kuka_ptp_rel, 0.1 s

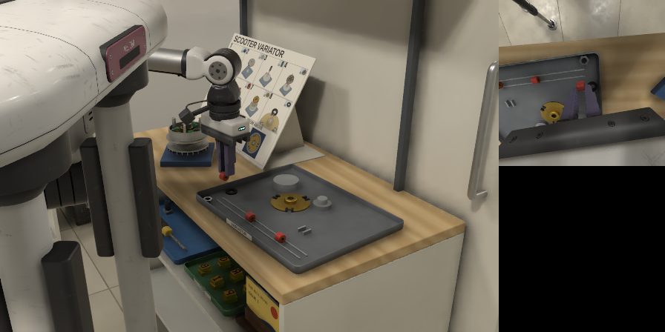R joints -27 109 81 125 70 85 -53, 534 -242 79, 0 0 -100, 72 70 0, 13. Torso joints 562. Base. Camera -541 -380 558, 91 8 -40, 8 -100 -1

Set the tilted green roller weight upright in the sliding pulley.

PTP_REL {A1 2.29, A2 0.02, A3 0.95, A4 0.89, A5 0.73, A6 -0.87, A7 -1.59}
GRIP(6.8)
